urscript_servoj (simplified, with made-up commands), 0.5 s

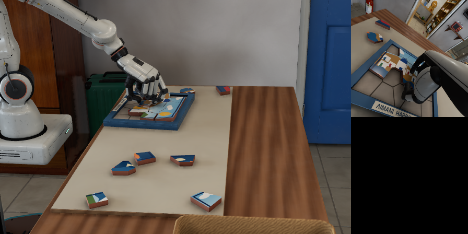R joints -21 -14 139 -47 30 53, 499 121 42, 0 2 -100, 99 -14 -1, 22, tips 24 37 155, 24 98 157, 9 64 89, -15 61 80, -31 59 73. Torso joints 385. Base. Camera 847 -1635 697, -13 92 -37, 99 12 -3
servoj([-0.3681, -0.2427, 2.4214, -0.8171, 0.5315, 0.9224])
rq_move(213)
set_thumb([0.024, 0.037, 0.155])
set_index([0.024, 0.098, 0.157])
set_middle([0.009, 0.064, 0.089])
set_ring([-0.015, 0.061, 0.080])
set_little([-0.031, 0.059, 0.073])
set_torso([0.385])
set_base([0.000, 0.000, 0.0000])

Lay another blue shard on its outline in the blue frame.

rq_move(203)
set_thumb([0.023, 0.033, 0.155])
set_index([0.023, 0.100, 0.157])
set_middle([0.009, 0.063, 0.096])
set_ring([-0.014, 0.058, 0.084])
set_little([-0.030, 0.057, 0.076])
